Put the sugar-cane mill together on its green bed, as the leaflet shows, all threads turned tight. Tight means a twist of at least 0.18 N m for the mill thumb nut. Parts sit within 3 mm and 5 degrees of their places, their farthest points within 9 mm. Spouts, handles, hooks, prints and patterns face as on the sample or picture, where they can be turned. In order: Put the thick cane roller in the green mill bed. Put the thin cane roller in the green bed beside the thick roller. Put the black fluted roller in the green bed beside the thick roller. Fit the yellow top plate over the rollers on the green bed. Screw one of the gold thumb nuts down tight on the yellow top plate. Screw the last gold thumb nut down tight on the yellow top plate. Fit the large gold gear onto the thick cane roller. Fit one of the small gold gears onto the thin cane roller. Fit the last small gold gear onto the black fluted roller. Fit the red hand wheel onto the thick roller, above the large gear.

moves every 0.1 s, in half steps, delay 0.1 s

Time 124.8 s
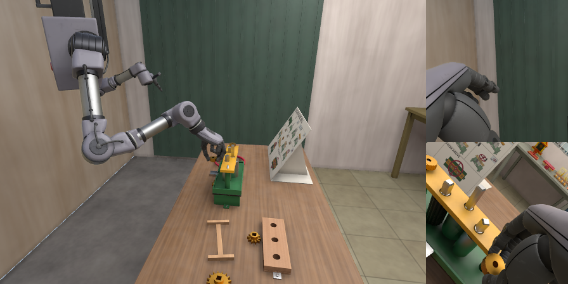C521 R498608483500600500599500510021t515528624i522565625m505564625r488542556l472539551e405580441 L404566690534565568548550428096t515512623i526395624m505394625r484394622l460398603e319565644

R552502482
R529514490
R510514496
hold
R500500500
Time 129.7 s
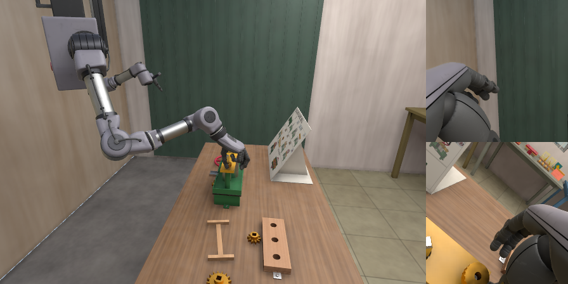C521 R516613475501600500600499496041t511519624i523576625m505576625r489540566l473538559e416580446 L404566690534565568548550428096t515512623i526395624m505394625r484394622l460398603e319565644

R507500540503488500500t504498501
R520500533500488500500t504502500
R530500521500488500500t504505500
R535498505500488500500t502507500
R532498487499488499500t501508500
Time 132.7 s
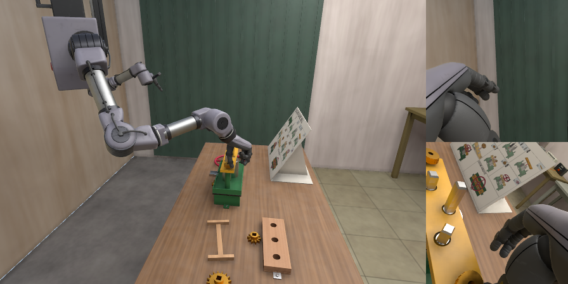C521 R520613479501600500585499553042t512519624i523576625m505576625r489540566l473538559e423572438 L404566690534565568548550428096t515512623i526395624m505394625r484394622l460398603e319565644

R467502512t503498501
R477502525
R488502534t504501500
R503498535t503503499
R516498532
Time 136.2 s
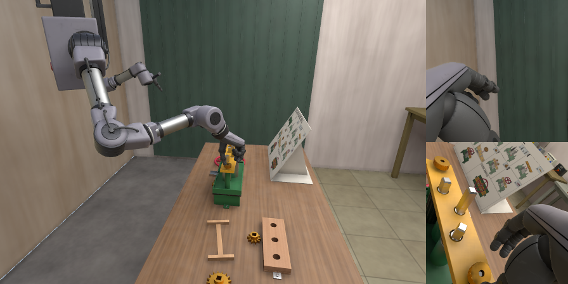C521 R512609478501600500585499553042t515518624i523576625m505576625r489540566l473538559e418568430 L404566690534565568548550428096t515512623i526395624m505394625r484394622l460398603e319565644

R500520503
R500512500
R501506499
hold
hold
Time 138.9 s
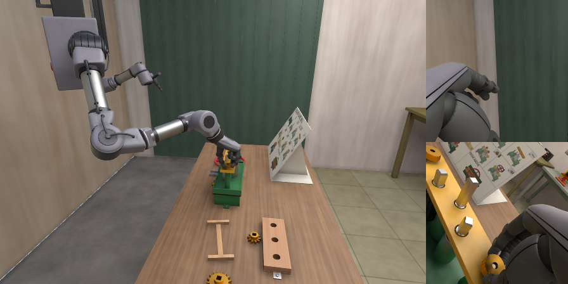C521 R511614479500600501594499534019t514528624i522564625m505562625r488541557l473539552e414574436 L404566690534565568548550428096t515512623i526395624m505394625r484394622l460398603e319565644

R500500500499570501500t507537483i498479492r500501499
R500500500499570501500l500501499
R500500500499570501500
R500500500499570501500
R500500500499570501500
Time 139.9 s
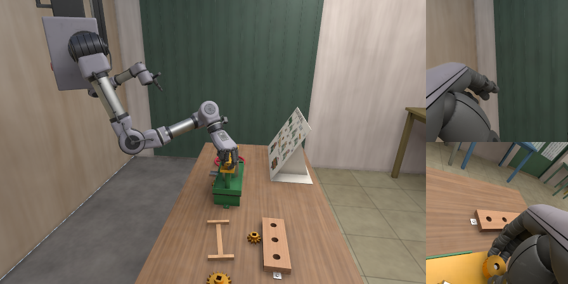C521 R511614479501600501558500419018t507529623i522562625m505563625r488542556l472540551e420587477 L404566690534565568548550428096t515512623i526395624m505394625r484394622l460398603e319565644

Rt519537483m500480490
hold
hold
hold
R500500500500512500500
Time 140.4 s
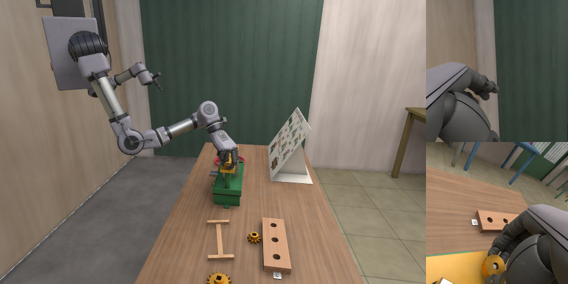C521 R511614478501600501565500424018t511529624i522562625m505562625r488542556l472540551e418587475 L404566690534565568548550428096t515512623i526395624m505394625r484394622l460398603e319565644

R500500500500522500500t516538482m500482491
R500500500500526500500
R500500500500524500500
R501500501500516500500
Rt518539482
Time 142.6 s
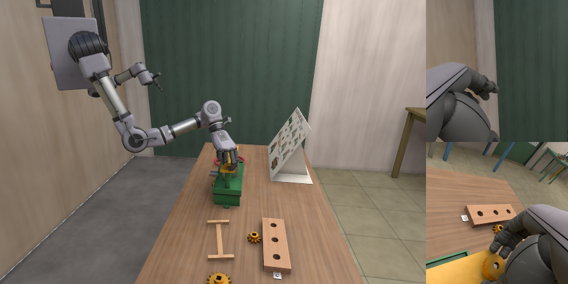C521 R511614479501600501550500413037t515520624i523573625m505573626r489540565l473538559e421587479 L404566690534565568548550428096t515512623i526395624m505394625r484394622l460398603e319565644

R485456481500496500500
R469464464501492501500
R455502446500490503500
R450536440499490501500
R455546452500492500500
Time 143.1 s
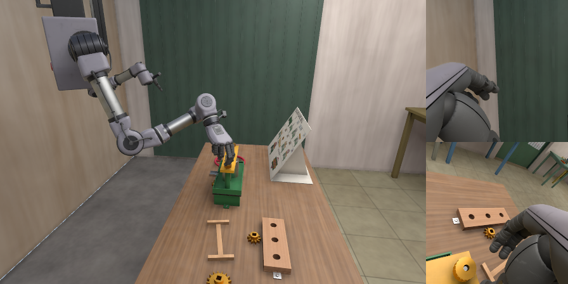C521 R506606473501600501553500415037t515521624i523573625m505573626r489540566l473538560e418587468 L404566690534565568548550428096t515512623i526395624m505394625r484394622l460398603e319565644

R469538466500494500500
R486520483
hold
hold
R500500500
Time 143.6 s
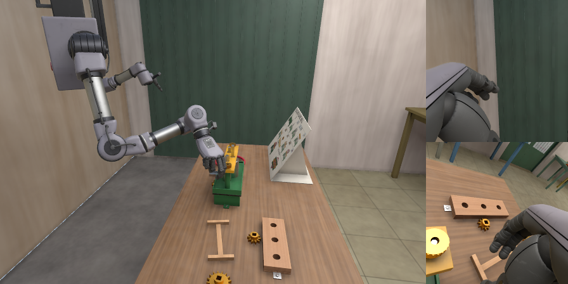C521 R498615464500600500558500419037t515521624i523573625m505573626r489540566l473538560e408586456 L404566690534565568548550428096t515512623i526395624m505394625r484394622l460398603e319565644

hold
R500492500e500490500 L500490500e500492500
R500476500e500474500 L500474500e500476500
R500458500e501462499 L500460500e500460500
R500450500e503456497 L500450500e501454504
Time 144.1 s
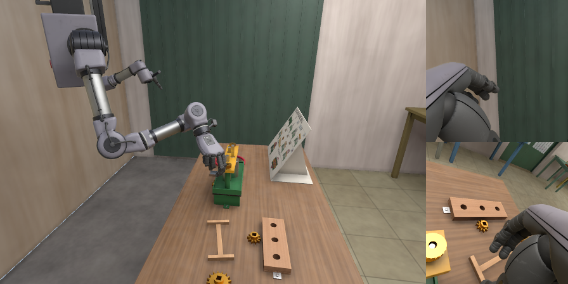C521 R498611464500600500558500418037t515521624i523573625m505573626r489540566l473538560e408584456 L404562690534565568548550428096t515512623i526395624m505394625r484394622l460398603e319562644

R500450500e504456499 L500450500e501452504
R501452501e503456500 L500452500e500454503
R500458500e500458500 L500460500e500458500
R500462500e500458500 L500462500e499460499
R500470500e497460503 L500470500e499466493
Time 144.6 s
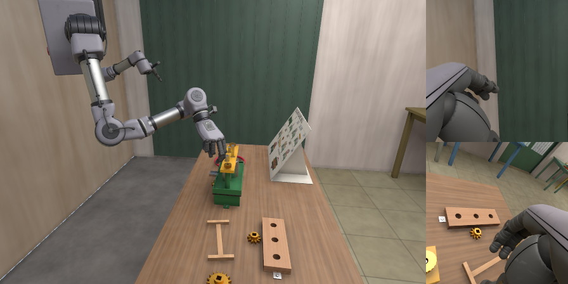C521 R498598464500600500558500418037t515521624i523573625m505573626r489540566l473538560e409572456 L404549690534565568548550428096t515512623i526395624m505394625r484394622l460398603e319549645

R500484500e497474503 L500484500e497480491
hold
hold
hold
hold
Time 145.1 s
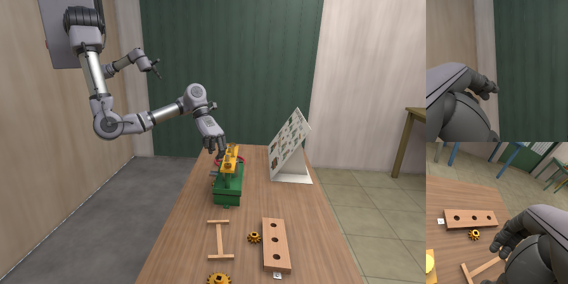C521 R498595464500600500558500418037t515521624i523573625m505573626r489540566l473538560e408566456 L404547690534565568548550428096t515512623i526395624m505394625r484394622l460398603e319545644

hold
B503495496
B508485489
B514473479
B520462471
B524453465
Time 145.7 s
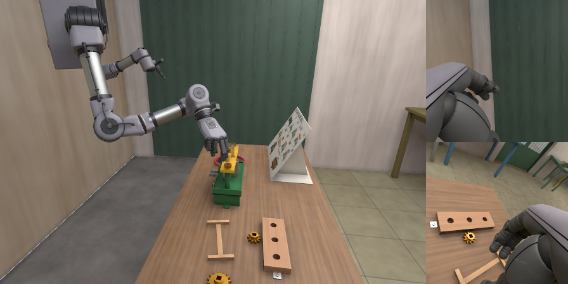C521 R501595455500600500555500417037t515521624i523573625m505573626r489540566l473538560e411566450 L414546685536565567546550427096t515512623i526395624m505394625r484394622l460398603e328545641

B526448461
B527446459
B527447459
B525451462
B522458468
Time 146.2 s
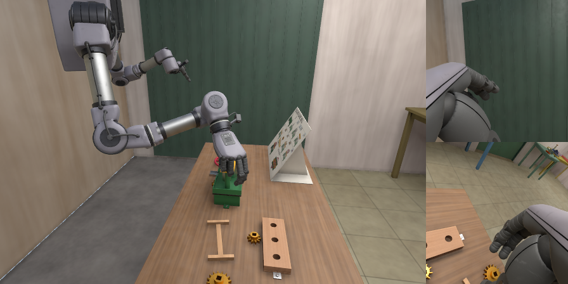C521 R512595419500600500544500410037t515521624i523573625m505573626r489540566l473538560e423566423 L456546658544565562536550421096t515512623i526395624m505394625r484394622l460398603e369545624

B516469477
B510480485
B504492493
hold
hold
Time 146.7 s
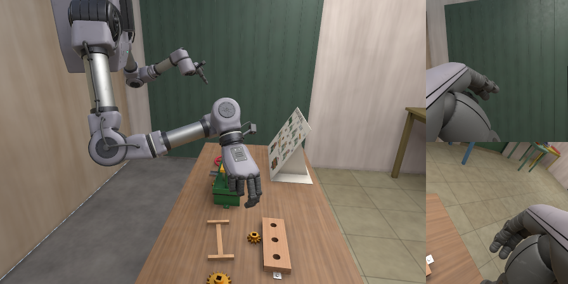C521 R517594392500600500535500406037t515521624i523573625m505573626r489540566l473538560e428566408 L484546635550565557529550418096t515512623i526395624m505394625r484394622l460398603e390545612

hold
hold
hold
hold
R490524493500498500500
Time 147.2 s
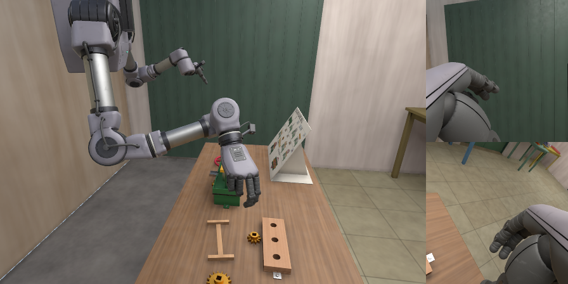C521 R516595393500600500535500406037t515521624i523573625m505573626r489540566l473538560e427566408 L483546636550565557528550418096t515512623i526395624m505394625r484394622l460398603e389545613

R478552485
R467574479500496500500
R464588476500494500500
R461598473500494500500
R461598473500494500500
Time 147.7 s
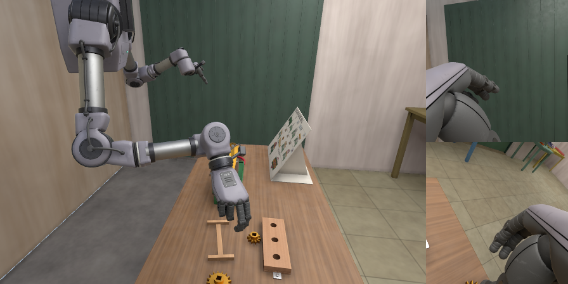C521 R510610389500600500538500408037t515521624i523573625m505573626r489540566l473538560e418566406 L483546636550565557528550418096t515512623i526395624m505394625r484394622l460398603e389545613

R461598473500494500500
R463592475499494499500
R469578482499496499500
R481556488500496500500
R492530494
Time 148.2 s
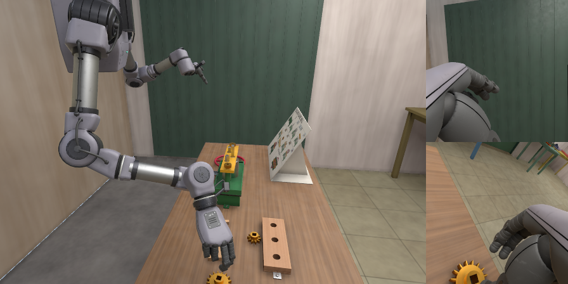C521 R500636382499600500543500410037t515521624i523573625m505573626r489540566l473538560e410566406 L483546636550565557528550418096t515512623i526395624m505394625r484394622l460398603e389545613

hold
hold
hold
hold
R500518500
R500538500
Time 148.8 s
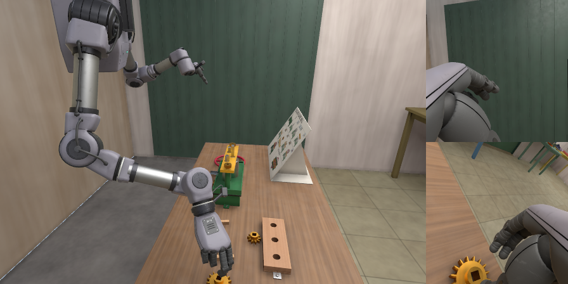C521 R499639381500600500544500410037t515521624i523573625m505573626r489540566l473538560e409566407 L483546636550565557528550418096t515512623i526395624m505394625r484394622l460398603e389545613

R501546501
R501546499i500499500m500498499
R500540500t500504500i500496500m500494499
R500532500m500495500
R500518500t500504500i500496500m500496500
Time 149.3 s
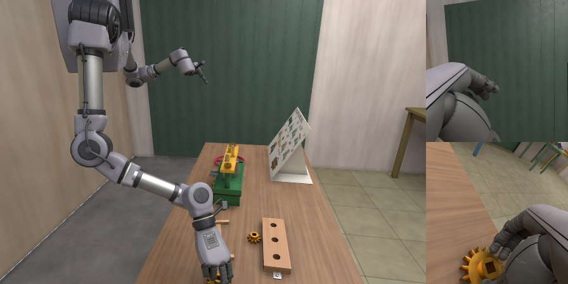C521 R499651381499600500544500410032t515523624i523570625m505569625r489540566l473538560e414568412 L483546636550565557528550418096t515512623i526395624m505394625r484394622l460398603e389545613

Rt500503500i500496500m500496500
R499500501501500499500t500503500i500496500m500496500
Rt500503500i500496500m500496500
Rt500503500i500496500m500496500
Rt501504499i500498499m500498499
Rt502518495i499492498m500493497r500500498l500500498
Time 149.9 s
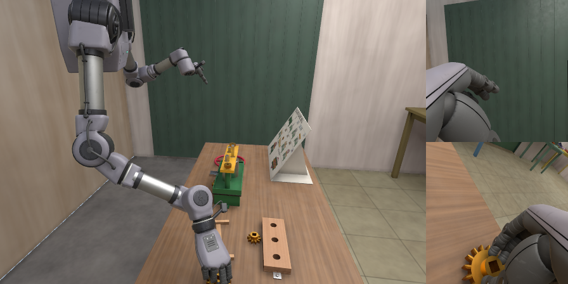C521 R499652381500600500544500410023t515526624i522565625m505564625r489540566l473538560e414569413 L483546636550565557528550418096t515512623i526395624m505394625r484394622l460398603e389545613

Rt503530489i499487495m500487494r500500497
Rt504533486i499484494m500485493r500500497l500500497
Rt504533487i499483494m500484493r500500497
R501496499r500500497l500500498
R500482500r500500497l500500498
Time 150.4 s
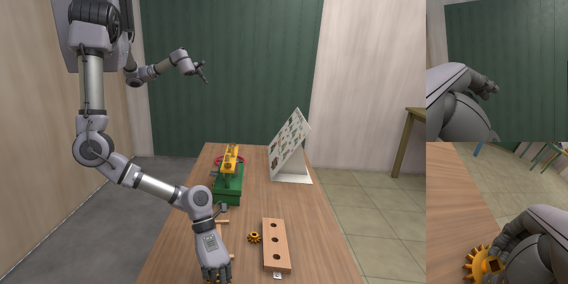C521 R499652381500600500544500410019t515529624i522564625m505563625r489540562l473538556e414569413 L483546636550565557528550418096t515512623i526395624m505394625r484394622l460398603e389545613

R500460503m500483492r500500497l500500498
R501436510
R504416519500498500500i499482494r500501497l500501498
R503404524500496500500
R503398527500494500500
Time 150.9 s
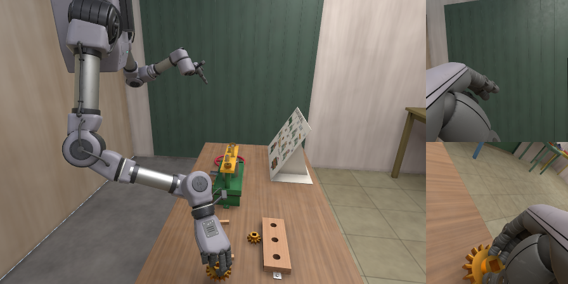C521 R499640384500600500544500410019t515530624i522564625m505563625r488541558l473538554e409567409 L483546636550565557528550418096t515512623i526395624m505394625r484394622l460398603e389545613

R502400528r500501499l500501498
R503398530500496500500
R503400530500496500500
R503400530500496500500
R503404530501496501500
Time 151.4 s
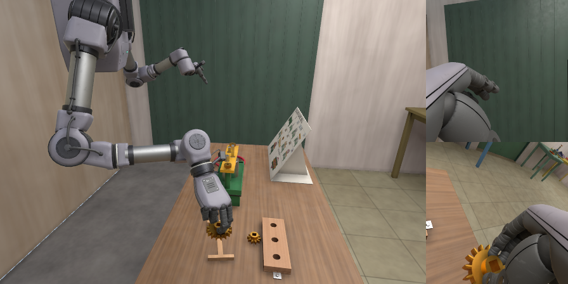C521 R499612392501600500548500412019t515529624i522564625m505563625r488542556l472539551e405564403 L483546636550565557528550418096t515512623i526395624m505394625r484394622l460398603e389545613

R503412527500496503500
R504428521
R502450514500498500500
R501476507
R501492501
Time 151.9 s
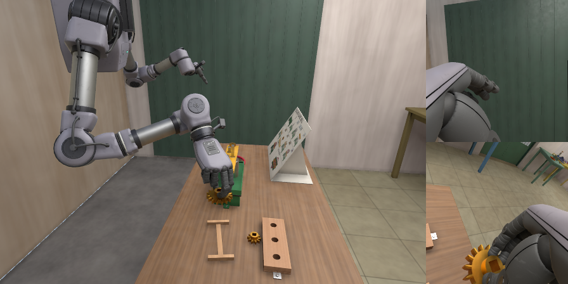C521 R500591398500600500551500414019t515529624i522564625m505563625r488542556l472539551e409564403 L483546636550565557528550418096t515512623i526395624m505394625r484394622l460398603e389545613

hold
hold
B500501500
B501505500
B504512500
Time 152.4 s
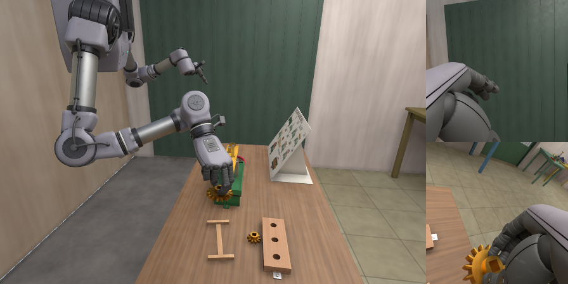C521 R500591399500600500551500414019t515529624i522564625m505563625r488542556l472539551e410564403 L483546636550565557528550418096t515512623i526395624m505394625r484394622l460398603e389545613

B508522500
B512531500
B514539500
B517546500
B519552500
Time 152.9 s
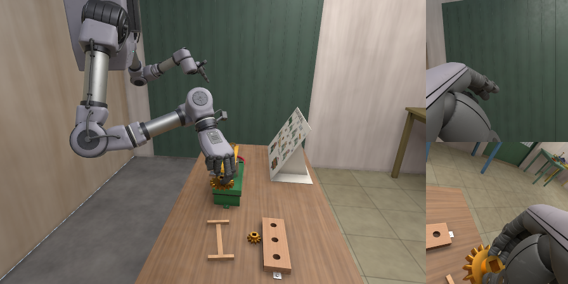C521 R502590414500600500551500414019t515529624i522564625m505563625r488542556l472539551e412564416 L486546652550565557528550418096t515512623i526395624m505394625r484394622l460398603e391545627

B520556500
B521560500
B523563501
B524565501
B523563500
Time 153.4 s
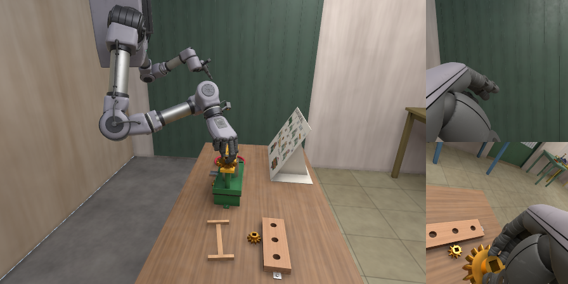C521 R508591449500600500551500414019t515529624i522564625m505563625r488542556l472539551e417564449 L491546687550565558529550418096t515512623i526395624m505394625r484394622l460398603e397545660

B522561500
B522559500
B521557500
B519553500
B516545500
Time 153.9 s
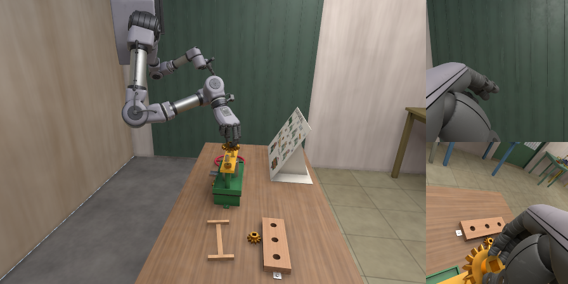C521 R514591484500600500551500414019t515529624i522564625m505563625r488542556l472539551e423564485 L497546721550565557529550418096t515512623i526395624m505394625r484394622l460398603e402545695

B514538500
B511530500
B508522500
B505513500
hold
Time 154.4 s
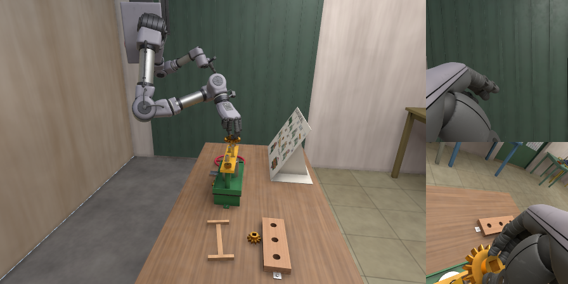C521 R517591502500600500551500414019t515529624i522564625m505563625r488542556l472539551e426564505 L499546739550565557529550418096t515512623i526395624m505394625r484394622l460398603e405545716

hold
hold
hold
hold
hold
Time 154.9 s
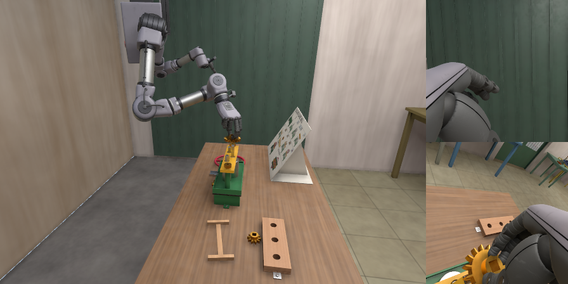C521 R517591502500600500551500414019t515529624i522564625m505563625r488542556l472539551e426564506 L500546740550565557529550418096t515512623i526395624m505394625r484394622l460398603e406545717

R501500501
R503508509500496500500
R505518517500490500500
R505520517500490500500
R502516511500492500500
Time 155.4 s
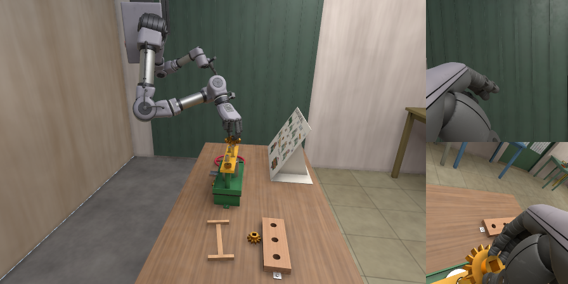C521 R517593505500600500555500416019t515529624i522564625m505563625r488542556l472539551e426566510 L500546740550565557529550418096t515512623i526395624m505394625r484394622l460398603e406545717

hold
R500500500
hold
R500498500500498500500
hold
hold
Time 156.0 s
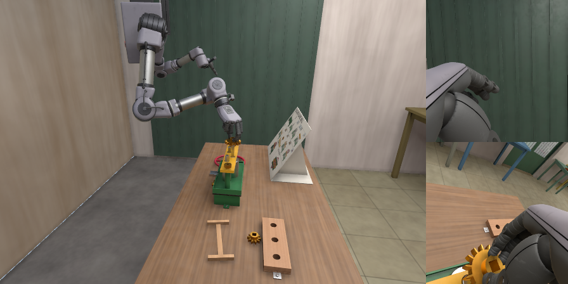C521 R518595506500600500557500418019t515529624i522564625m505563625r488542556l472539551e425566512 L500546740550565557529550418096t515512623i526395624m505394625r484394622l460398603e406545717

hold
R501502501500504497500
R501504501500508497500
R501508501
R500510500
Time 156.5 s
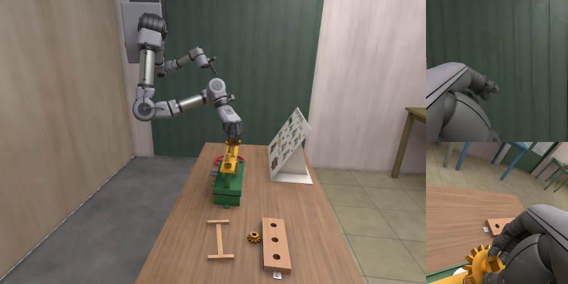C521 R518596506501600500555500416019t515529624i522564625m505563625r488542556l472539551e425567513 L500546740550565557529550418096t515512623i526395624m505394625r484394622l460398603e406545717

R499510499
R500510500
R500510500
R500510500
R500514500
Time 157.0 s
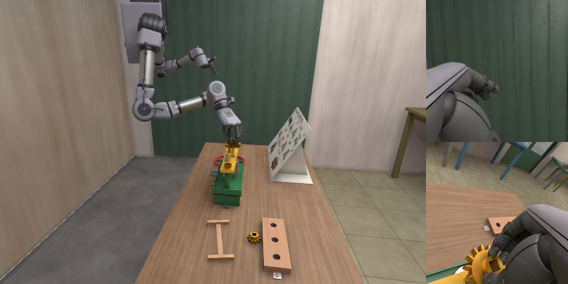C521 R518598506501600500555499416019t515529624i522564625m505563625r488542556l472539551e424567514 L500546740550565557529550418096t515512623i526395624m505394625r484394622l460398603e406545717

R500516500
R499518499
R497518500
R499518501
R500520500
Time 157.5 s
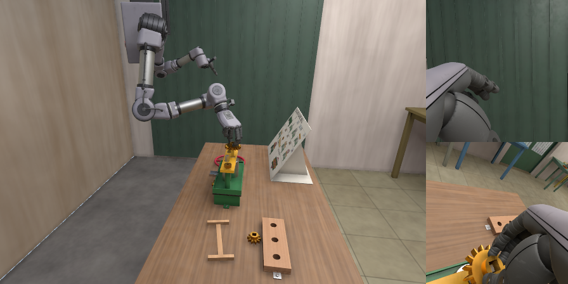C521 R518601506501600500555499416019t514529624i522563625m505563625r488542556l472539551e423567515 L500546740550565557529550418096t515512623i526395624m505394625r484394622l460398603e406545717

R499520499
R497518500
R497518500
R500520500
R500520500
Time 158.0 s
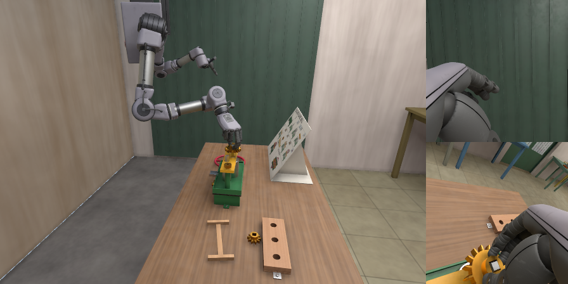C521 R518604506501600500555499416019t514529624i522563625m505563625r488542556l472539551e423568516 L500546740550565557529550418096t515512623i526395624m505394625r484394622l460398603e406545717

R499520499
R497518500
R497518500
R499520499
R499520499
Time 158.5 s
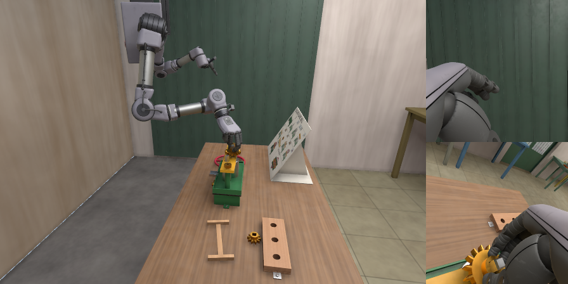C521 R518607506501600500555499416019t514529624i522563625m505563625r488542556l472539551e422568517 L500546740550565557529550418096t515512623i526395624m505394625r484394622l460398603e406545717

R499520501
R499520501
R499518499
R499518499
R499520499
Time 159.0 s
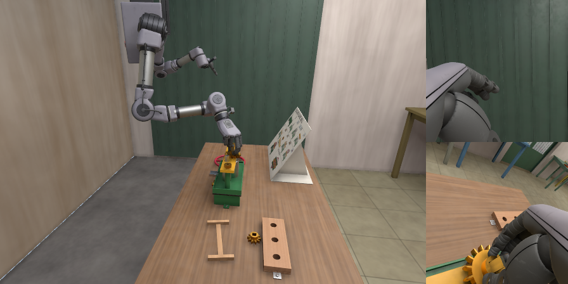C521 R518610506501600500555499416019t514529624i522563625m505562625r488542556l472539551e422568518 L500546740550565557529550418096t515512623i526395624m505394625r484394622l460398603e406545717

R499520499
R497522500
R497526500
R496532501
R496536501
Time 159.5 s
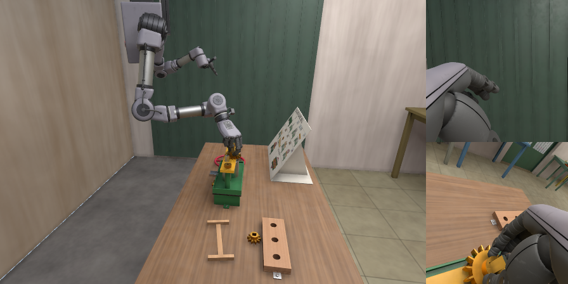C521 R518611506501600500555500416019t514529624i522562625m505562625r488542556l472539551e422568518 L500546739550565557529550418096t515512623i526395624m505394625r484394622l460398603e406545717

R499500501500500500500
R496500501
hold
R500500500
hold
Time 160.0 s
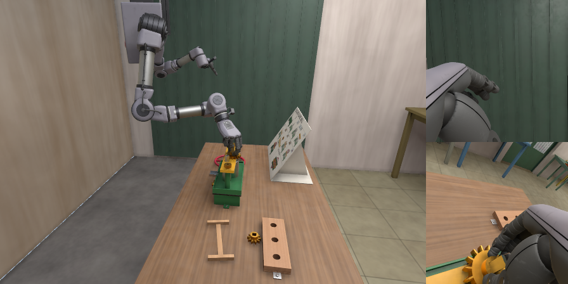C521 R518611506501600501555500416019t514529624i522563625m505562625r488542556l472539551e422568517 L500546740550565557529550418096t515512623i526395624m505394625r484394622l460398603e406545717

hold
R497502500499500501500t503526491i499488496m500488495r500501500l500501500
R497504500t501509498i500496499m500496499r500501500
Rt500499500i500500499m500501500r500499500l500499500
Ri500501500r500499500l500499500
Rt500499500
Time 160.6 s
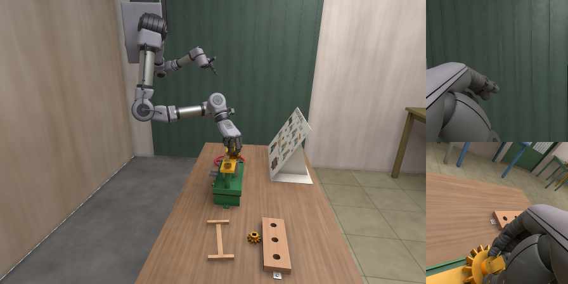C521 R518611506501600500555499416022t514527624i522564625m505564625r488542556l472539551e422568518 L500546740550565557529550418096t515512623i526395624m505394625r484394622l460398603e406545717

Ri500501500m500501500
Rt500497500i500502500m500503500
R499502499t500494500i501507500m500507500r500499503l500499502
R499488499t501493500i501507500m500508500r500499505l500499504
R499472501t501496500m500503500r500499505l500499505
R499454499500502500500t501498500i500503500m500502500r500499506l500499505
R495446491500504500500t500500501i500501500r500499505l500500504
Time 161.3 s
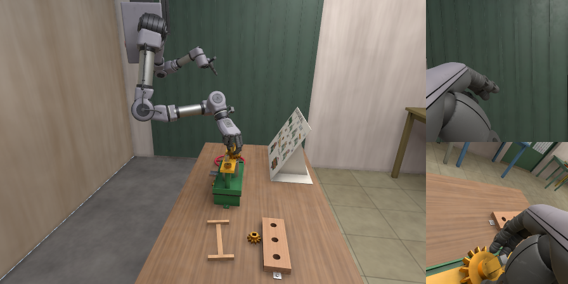C521 R518608506501600500555500416036t515521624i523572625m505572625r489541560l473538555e422568517 L500546740550565557529550418096t515512623i526395624m505394625r484394622l460398603e406545717

R481452474500504500500l500500503
R467470459499504501500t500501500i500499500
R467494459500504503500r500500501
R477510470
R489510485500502500500
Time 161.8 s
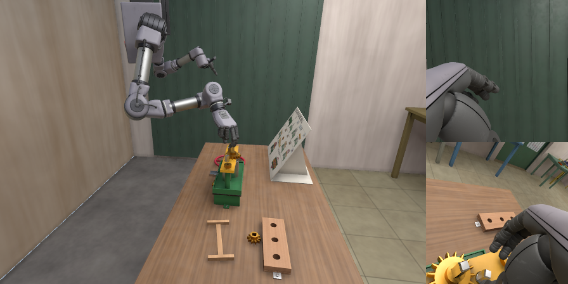C521 R513599499501600499552499415036t515521624i523573625m505572625r489540565l473538559e419561502 L500546740550565557529550418096t515512623i526395624m505394625r484394622l460398603e406545717

R496504496
hold
hold
hold
B504500496
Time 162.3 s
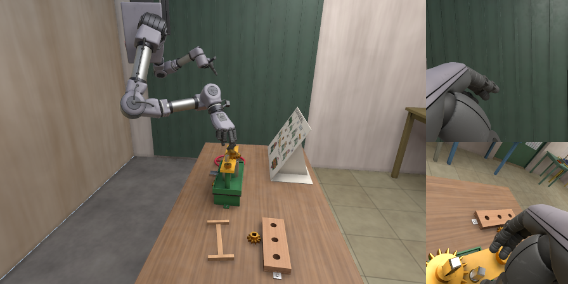C521 R511600497500600500551500414036t515521624i523572625m505572625r489540566l473538559e417559499 L500546740550565557529550418096t515512623i526395624m505394625r484394622l460398603e406545717

B512500489
B521501481
B529501474
B537500466
B543500460
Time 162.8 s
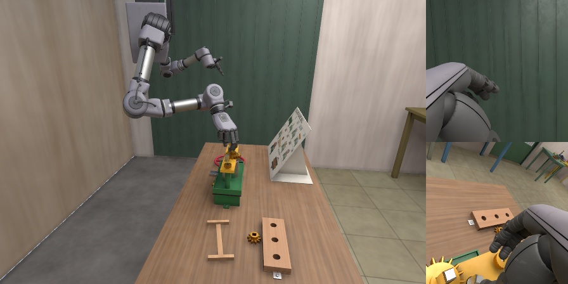C521 R513600493500600500546500411036t515521624i523572625m505572625r489540566l473538559e420559501 L515546737553565555524550417096t515512623i526395624m505394625r484394622l460398603e420545719

B550500454
B557500448
B562499444
B564499441
B568499438
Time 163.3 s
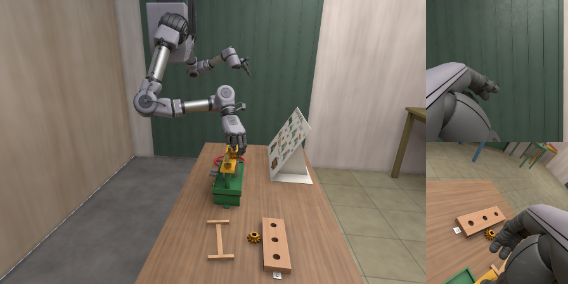C521 R521600481501600500530500405036t515521624i523572625m505572625r489540566l473538559e431559505 L567546720562565544509550414096t515512623i526395624m505394625r484394622l460398603e470545719

R501500499 B569499436
B569498436
B571498435
B569499437
B565499440
